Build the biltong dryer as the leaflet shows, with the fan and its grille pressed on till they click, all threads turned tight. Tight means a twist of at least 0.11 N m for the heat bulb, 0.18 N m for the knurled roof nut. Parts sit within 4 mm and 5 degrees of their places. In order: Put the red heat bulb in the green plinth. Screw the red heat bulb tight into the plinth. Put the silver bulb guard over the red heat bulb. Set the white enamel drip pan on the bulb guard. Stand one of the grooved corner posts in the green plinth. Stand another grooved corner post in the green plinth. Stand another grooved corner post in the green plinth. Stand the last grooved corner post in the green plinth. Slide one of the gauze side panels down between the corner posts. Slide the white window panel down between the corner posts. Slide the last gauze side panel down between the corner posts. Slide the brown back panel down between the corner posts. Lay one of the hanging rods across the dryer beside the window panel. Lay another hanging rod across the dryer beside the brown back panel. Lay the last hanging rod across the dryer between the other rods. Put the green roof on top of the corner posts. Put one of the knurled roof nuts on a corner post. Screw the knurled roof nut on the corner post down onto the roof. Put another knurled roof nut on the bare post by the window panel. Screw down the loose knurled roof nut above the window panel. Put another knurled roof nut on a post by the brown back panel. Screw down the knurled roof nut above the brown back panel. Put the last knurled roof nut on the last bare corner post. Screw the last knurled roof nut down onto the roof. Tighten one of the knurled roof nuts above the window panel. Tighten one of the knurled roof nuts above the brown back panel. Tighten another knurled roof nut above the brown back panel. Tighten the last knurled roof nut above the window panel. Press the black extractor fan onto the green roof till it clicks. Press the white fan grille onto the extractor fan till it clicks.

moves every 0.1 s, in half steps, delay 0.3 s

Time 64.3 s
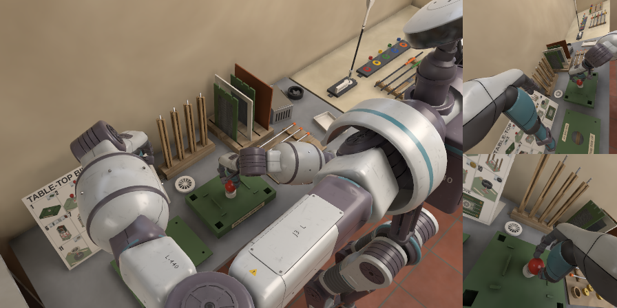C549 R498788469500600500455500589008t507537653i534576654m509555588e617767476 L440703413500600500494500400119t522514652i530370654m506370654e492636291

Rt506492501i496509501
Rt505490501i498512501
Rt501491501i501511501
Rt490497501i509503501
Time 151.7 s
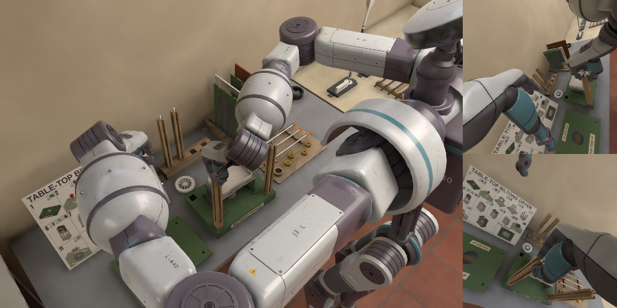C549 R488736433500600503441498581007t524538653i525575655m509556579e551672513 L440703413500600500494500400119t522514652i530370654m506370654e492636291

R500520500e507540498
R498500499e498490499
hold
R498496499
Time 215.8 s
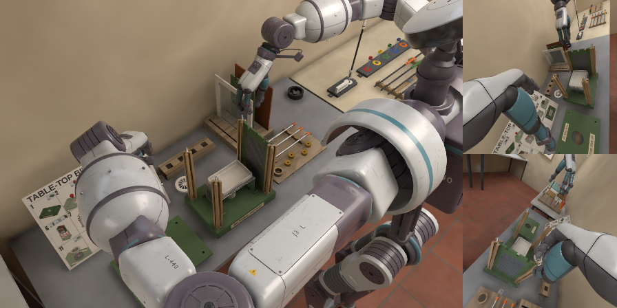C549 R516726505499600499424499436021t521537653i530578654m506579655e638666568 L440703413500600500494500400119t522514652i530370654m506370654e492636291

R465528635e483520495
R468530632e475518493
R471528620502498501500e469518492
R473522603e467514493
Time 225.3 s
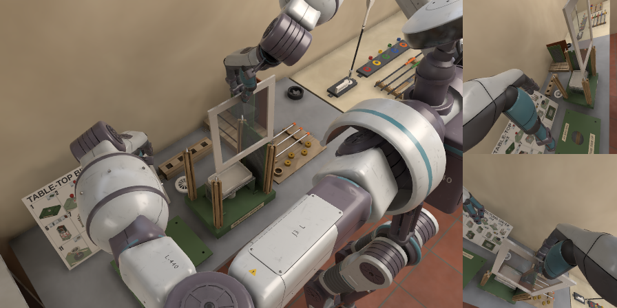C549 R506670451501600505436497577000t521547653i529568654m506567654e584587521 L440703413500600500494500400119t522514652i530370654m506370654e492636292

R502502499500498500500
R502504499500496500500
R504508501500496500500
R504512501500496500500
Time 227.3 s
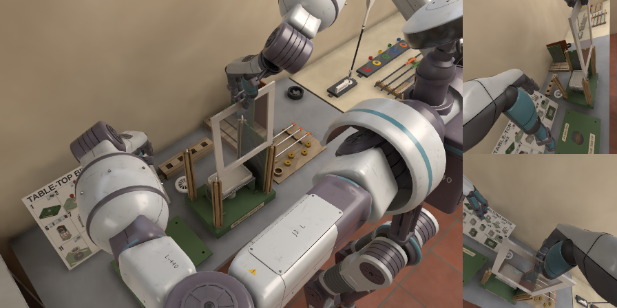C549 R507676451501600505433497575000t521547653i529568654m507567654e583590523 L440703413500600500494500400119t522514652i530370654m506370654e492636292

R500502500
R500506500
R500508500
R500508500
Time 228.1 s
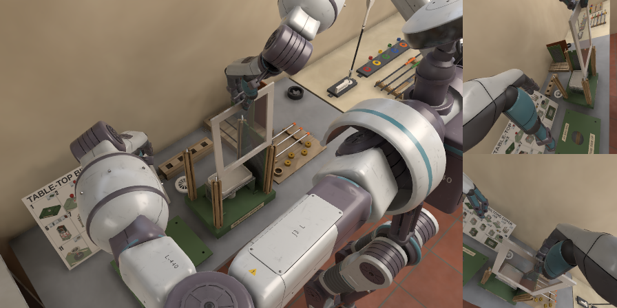C549 R507678451501600505433497574000t521547653i529568654m507567654e582591523 L440703413500600500494500400119t522514652i530370654m506370654e492636292

R499502498
R501504498
R500508500e499500498
R500510500e499500498
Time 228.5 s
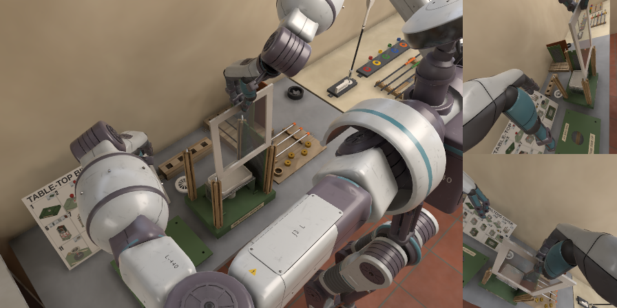C549 R506678451501600505433497574000t521547653i529568654m507567654e581592523 L440703413500600500494500400119t522514652i530370654m506370654e492636292

R502510501
R504510501
R503510503
R501506502
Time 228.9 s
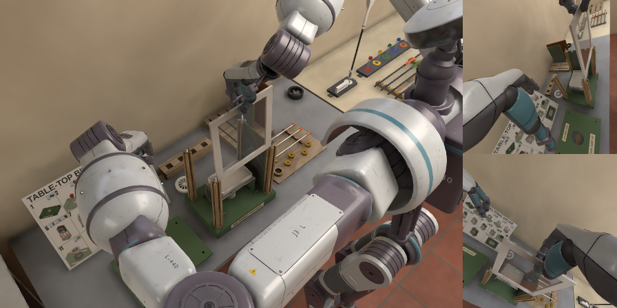C549 R506680450501600505433497574000t521547653i529568654m507567654e581592522 L440703413500600500494500400119t522514652i530370654m506370654e492636291

hold
hold
R505512503498500501500
R509526506497500503500
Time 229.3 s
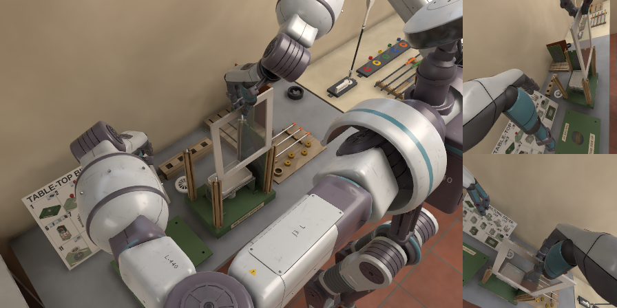C549 R506682451501600505433497574000t521547653i529568654m507567654e581593523 L440703413500600500494500400119t522514652i530370654m506370654e492636291

R512542509497500503500
R510550509497500505500e495522513
R509566504e485528509
R506576500e473536501
R503582497e464542495
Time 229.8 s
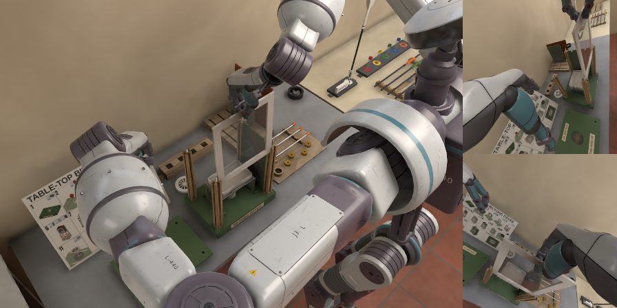C549 R508687452499600503433497574000t521547653i529568654m507567654e580596525 L440703413500600500494500400119t522514652i530370654m506370654e492636291

R501588496e462546494
R501592496e460552494
R502594499e462562496
R502598499e464608520
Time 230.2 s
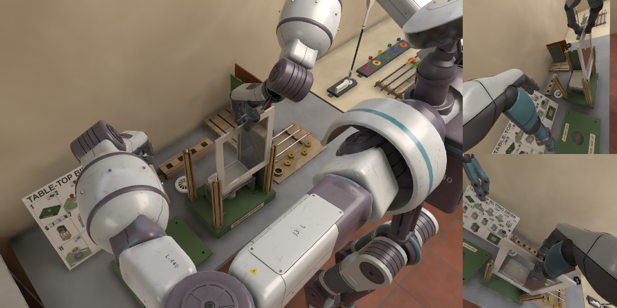C549 R509702452498600502433497574000t521547653i529568654m507567654e576603526 L440703413500600500494500400119t522514652i530370654m506370654e492636292

R502596501e472646536
R502596499t500521492e479648532
R502588501e488630522
R502568499e493590511
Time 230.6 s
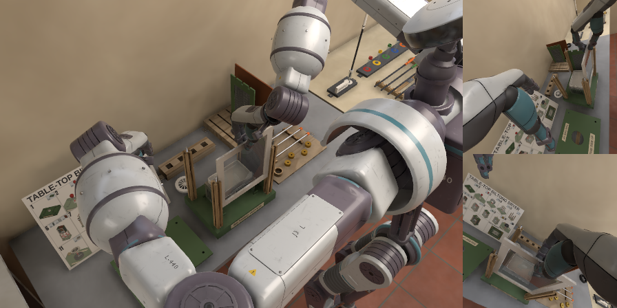C549 R509721452498600502433497574000t521547653i529568654m507567654e568617526 L440703413500600500494500400119t522514652i530370654m506370654e492636291

R505550497
R501530498
R500520500
hold
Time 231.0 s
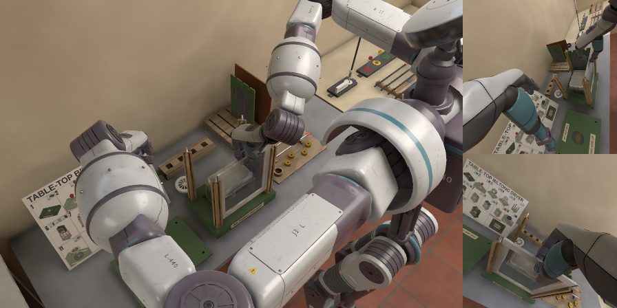C549 R509739452498600502433497574000t521547653i529567654m507567654e565644531 L440703413500600500494500400119t522514652i530370654m506370654e492636292

hold
hold
R501500498
hold
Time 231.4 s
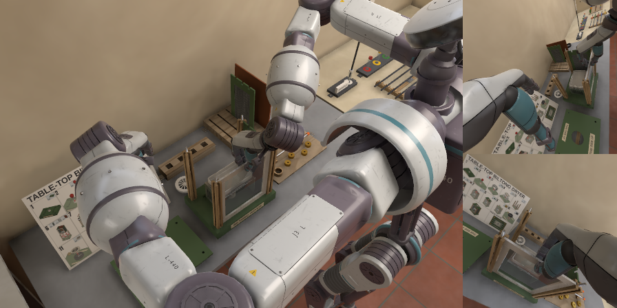C549 R510744452498600502433497574000t521547653i529567654m507567654e564648531 L440703413500600500494500400119t522514652i530370654m506370654e492636291

hold
Rt500516495i500490496m500492496
Rt500505499i500497499m500497499
Rt500499500i500501500m500501500
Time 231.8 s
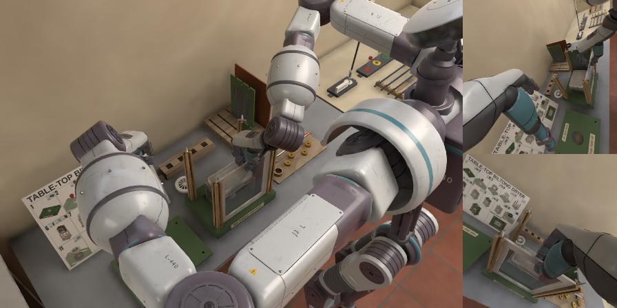C549 R510744452497600502433497574000t521547653i529567654m507567654e564648531 L440703413500600500494500400119t522514652i530370654m506370654e492636292

hold
Ri500501500m500501500
Rt500500499i500501500m500501500
Rt500497500i500503500m500503500
Rt500493500i500507500m500509500
Rt501492500i501508500m500510500
Rt501495500m500507500
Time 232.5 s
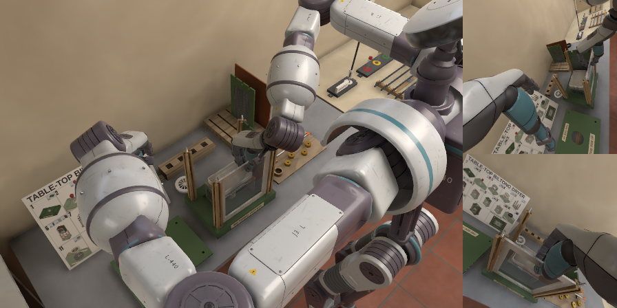C549 R510744452498600502433497574005t521544653i529570654m506569655e564648531 L440703413500600500494500400119t522514652i530370654m506370654e492636291

hold
hold
R500498500
R500484500t500501500
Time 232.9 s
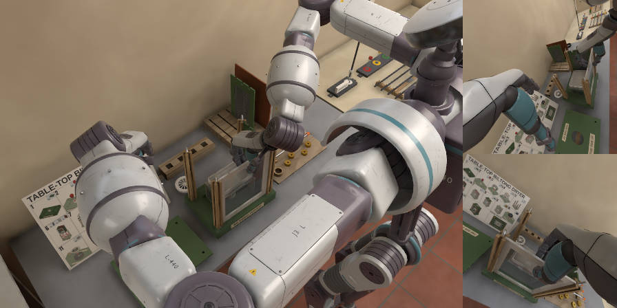C549 R510744452498600502433497574021t521537653i530578654m506579655e564648531 L440703413500600500494500400119t522514652i530370654m506370654e492636291

R500466500
R499442502e509460504
R499426502e513448505
R499418504500498500500e518444509
R500426508501496498500e527450515
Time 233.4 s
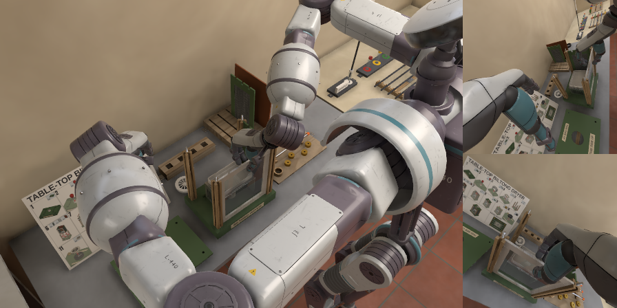C549 R510741452497600502433497574021t521537653i530578654m506579655e565646531 L440703413500600500494500400119t522514652i530370654m506370654e492636291

R501450529501488498500e542464530
R500476554500480500500e565474550
R500502587498468499500e598486577
R501510614499458498500e629490592
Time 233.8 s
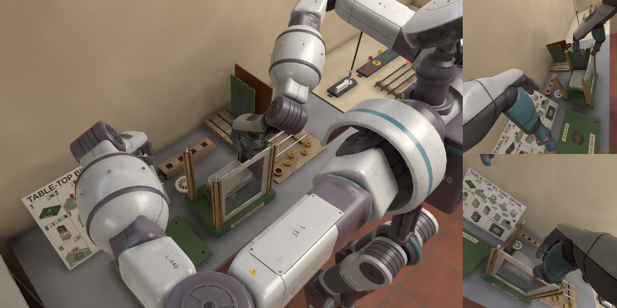C549 R510726452498600502432497573021t521537653i530578654m506579655e568636533 L440703413500600500494500400119t522514652i530370654m506370654e492636292

R502514635499450498500e654496598
R502516641498446499500e667500589
R502518643498444499500e665502572
R500514643498444499500e650494551
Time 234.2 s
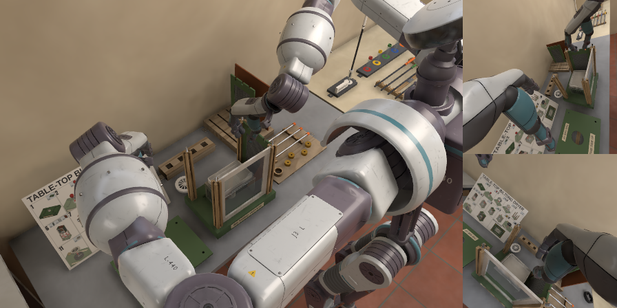C549 R509723468498600502418498558021t521537653i530578654m506579655e586631546 L440703413500600500494500400119t522514652i530370654m506370654e492636291

R499516638498446499500e624486532
R501518632496450499500e592478518
R499512614498458499500e559466505
R500512589498466499500e525454492
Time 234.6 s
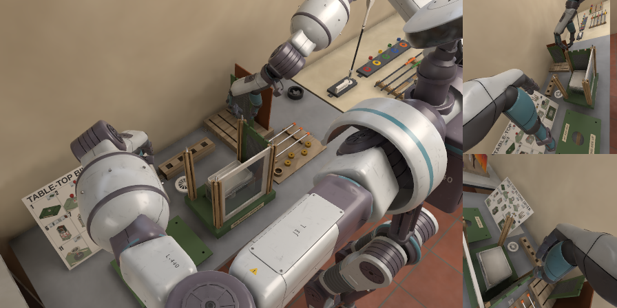C549 R510726496499600502403499523021t521537653i530578654m506579655e617630561 L440703413500600501494501400119t522514652i530370654m506370654e492636291

R498508570498472499500e505454489
R496504569500474500500e511482497
R499510568500474500500e528544518
R500508572500472500500e546590529
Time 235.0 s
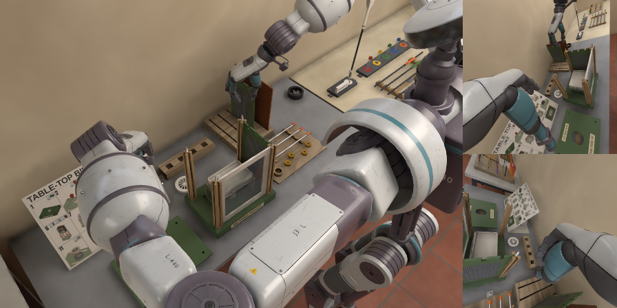C549 R510730519500600500400500492021t521537653i530578654m506579655e630624563 L440703413500600500494500400119t522514652i530370654m506370654e492636292

R504510573498472499500e548614531
R503512575498470499500e536608522
R501512585500466500500
R497508598500460500500
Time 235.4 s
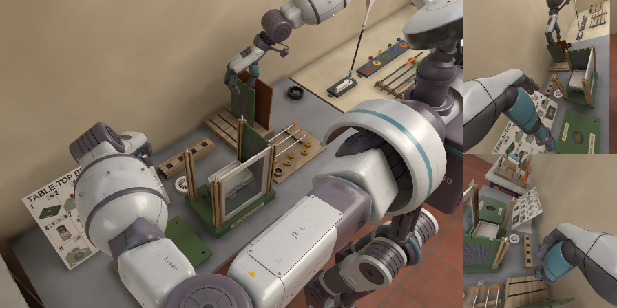C549 R509730532499600501403500474021t521537653i530578654m506579655e635629565 L440703413500600500494500400119t522514652i530370654m506370654e492636291

R498514601501458498500
R499518593501462498500
R499516576500470500500e468534498
R500524548500482500500
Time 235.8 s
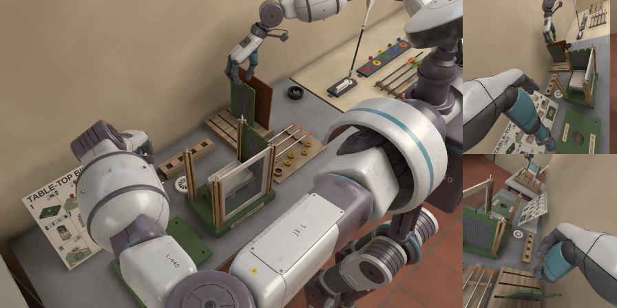C549 R509732550500600500412500452021t521537653i530578654m506579655e640649568 L440703413500600500494500400119t522514652i530370654m506370654e492636291

R499526520502492499500
R499514504
hold
hold
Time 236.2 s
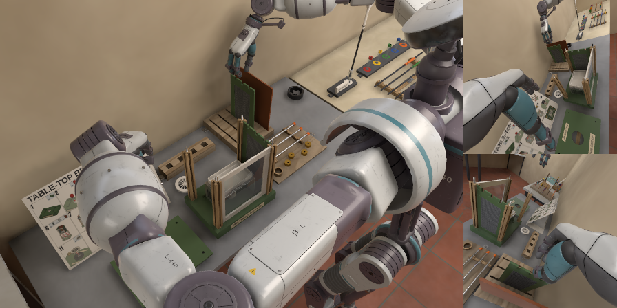C549 R509736566500600499424499435021t521537653i530578654m506579655e634659568 L440703413500600500494500400119t522514652i530370654m506370654e492636292

R500502500500500500500
hold
hold
hold
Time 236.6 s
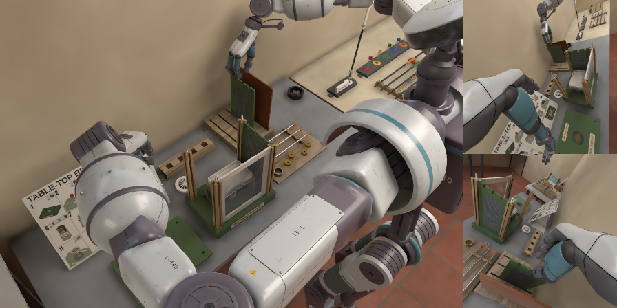C549 R509738566501600500425501434021t521537653i530578654m506579655e633660567 L440703413500600500494500400119t522514652i530370654m506370654e492636291

hold
R500516500
R500534500
R499556502
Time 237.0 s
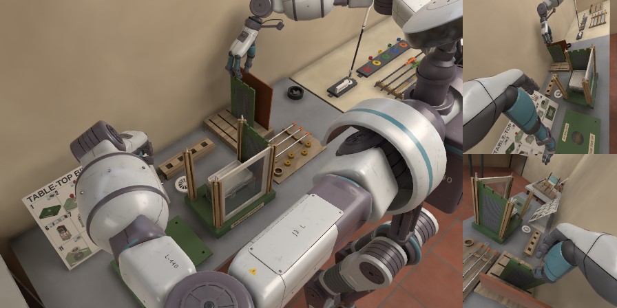C549 R509738567501600500425501434021t521537653i530578654m506579655e633660567 L440703413500600500494500400119t522514652i530370654m506370654e492636292

R499562502499500502500e493530496
R500558500
R500540500
R500520500
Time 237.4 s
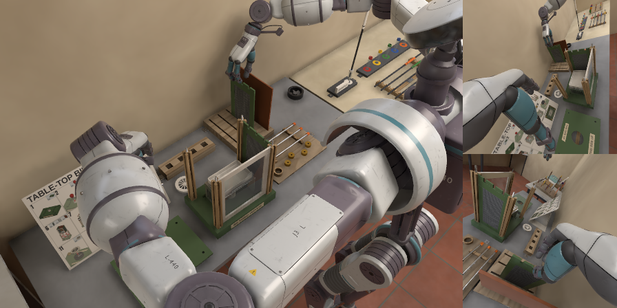C549 R509746567501600500425500434021t521537653i530578654m506579655e633663567 L440703413500600500494500400119t522514652i530370654m506370654e492636292

hold
hold
hold
R501502498
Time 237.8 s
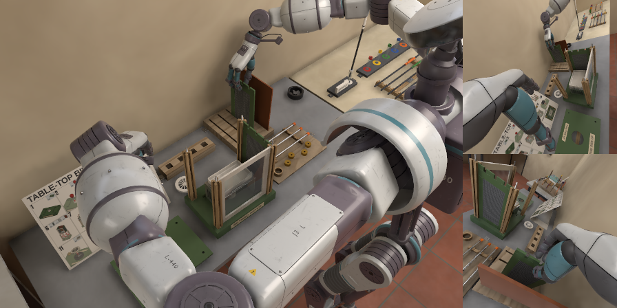C549 R509753567500600500425500434021t521537653i530578654m506579655e631668566 L440703413500600500494500400119t522514652i530370654m506370654e492636291

hold
Rt500501500i500499500m499498500
Rt500504500i500496500m499495500
Rt500504500m500495500
Rt500504500i500496500m500495500
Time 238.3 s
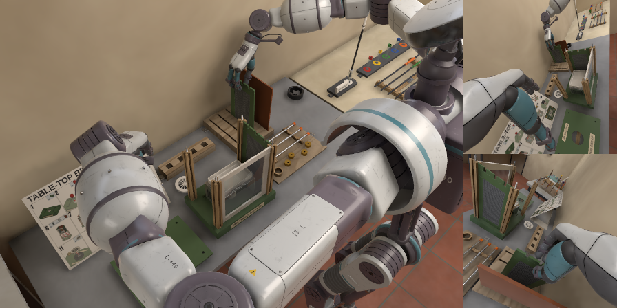C549 R509753567500600500425500434021t521537653i530578654m506579655e632668566 L440703413500600500494500400119t522514652i530370654m506370654e492636291

Rt500504500i500496500m500495500
Rt500504500i500496500m500495500
Rt500504500i500495500m500495500
Rt500504500i500495500m500494500
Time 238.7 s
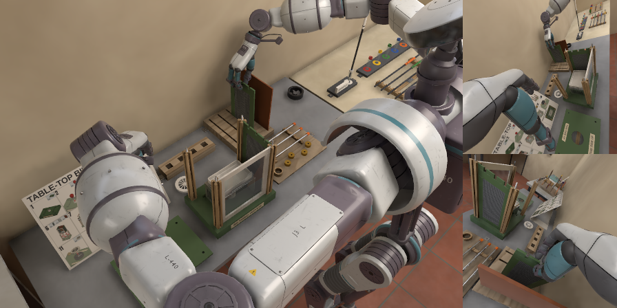C549 R509753567500600500425500434013t522541653i530574654m506574655e632668566 L440703413500600500494500400119t522514652i530370654m506370654e492636291

Rt500499500i500495500m500499500
Rt500501500m500498499
Rt501510497i500496498m501496498
Rt502520494i500491496m501494497
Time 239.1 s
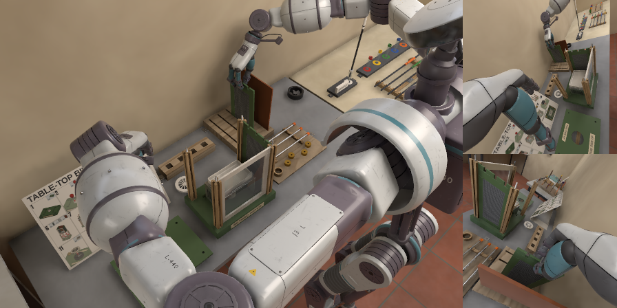C549 R509753567500600500425500434004t522545653i530569655m506568655e632668566 L440703413500600500494500400119t522514652i530370654m506370654e492636291

Rt503525490i500487494m501492496
Rt502523491
Rt502523491i499486494m500491496
hold
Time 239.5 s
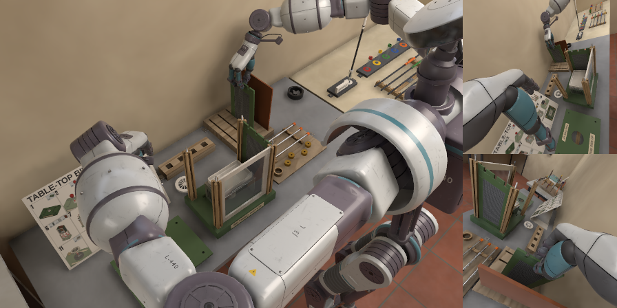C549 R509753567500600500425500434001t522546653i530567654m506567655e632668566 L440703413500600500494500400119t522514652i530370654m506370654e492636291

hold
R500496500
R500490500
R500480500
R500472500
R499460502
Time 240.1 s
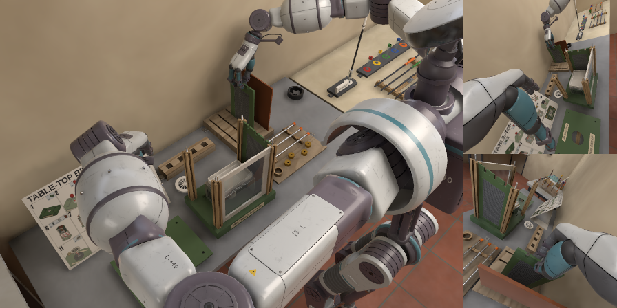C549 R509753567500600500425500434000t522547653i530567654m506567655e632668566 L440703413500600500494500400119t522514652i530370654m506370654e492636291

R499452502e503472503
R499444498e503466503
R496440493e503464503
R488436482e499466502
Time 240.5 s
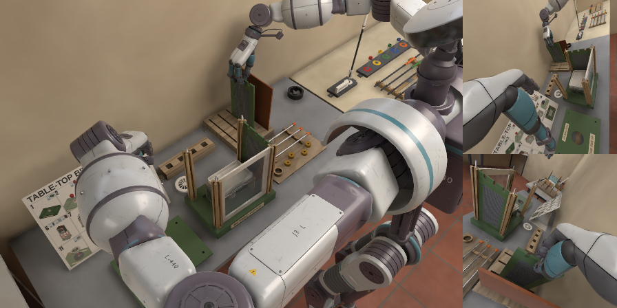C549 R509746567500600500425500434000t522547653i530567654m506567655e633666567 L440703413500600500494500400119t522514652i530370654m506370654e492636291

R480436472e494466500
R470438455e484466498
R462442440e476466496
R453446426499500502500e469466494
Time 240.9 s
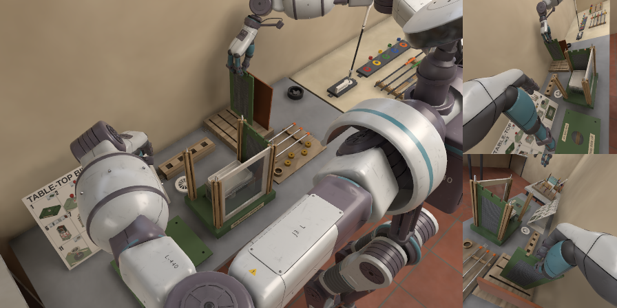C549 R508734565500600500425500434000t522547653i530567654m506567655e633659567 L440703413500600500494500400119t522514652i530370654m506370654e492636292

R449448418e463464490
R449448417501500502500e459462489
R447448416e456464486
R450450415e454464486
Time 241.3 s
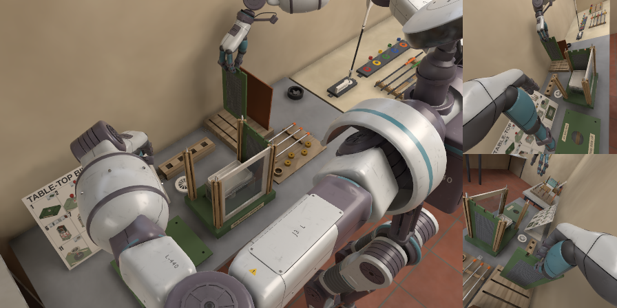C549 R500723552499600500425499434000t522547653i530567654m506567655e629652567 L440703413500600500494500400119t522514652i530370654m506370654e492636292

R452446415499502502500e455460482
R455446412e458458481
R459446411501500502500e458458479
R464448408e458458479
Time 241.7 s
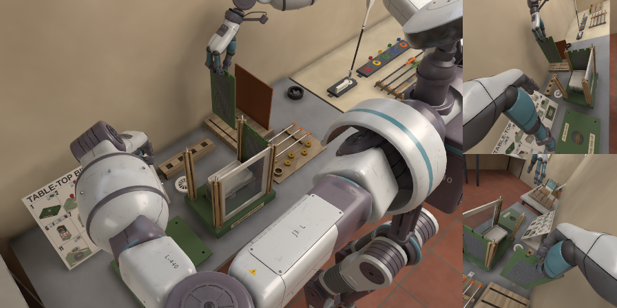C549 R489712535498600501425499434000t522547653i530567654m506567655e619644564 L440703413500600500494500400119t522514652i530370654m506370654e492636292

R467448407499500502500e460456477
R471444406e463452476
R477444405499502502500e465450474
R483446405501502502500e468448471
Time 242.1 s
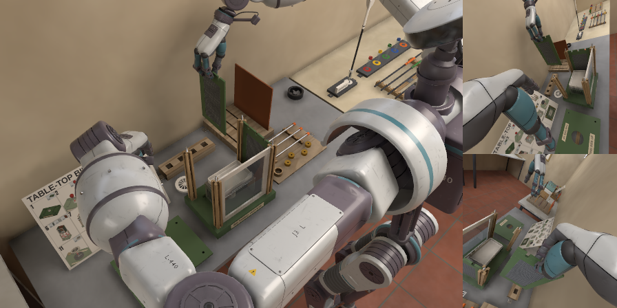C549 R481701516497600501424499434000t522547653i530567654m506567655e610635560 L440703413500600500494500400119t522514652i530370654m506370654e492636292

R486446403e471446470
R490444402e471444468
R495450401499500502500e474446466
R499448402e476442465
